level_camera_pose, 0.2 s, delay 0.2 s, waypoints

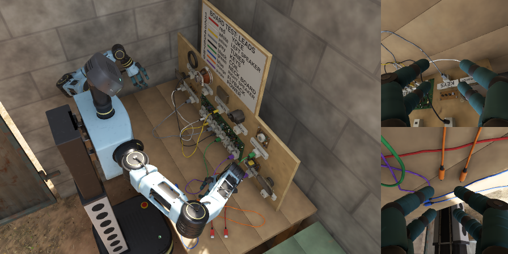R 63 1222 690, -48 87 8, -17 0 -99, 25, tips 19 -21 131, 19 20 131, -19 20 131, -19 -20 131. L -260 1120 1325, 47 88 -2, 3 0 100, 40, tips 18 28 131, 19 -28 131, -19 -28 131, -19 28 131. Base. Camera 1318, 0 75 66, 100 0 0
R516805423452587508483500401025t500500500i500500500m500500500r500500500 L435780581547588498503500600040t500500500i500500500m500500500r500500500 B500500500

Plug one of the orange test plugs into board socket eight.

R509807423427567517478500402017t500502500i500499500m500499500r500501500 L435780581548588499502500600040
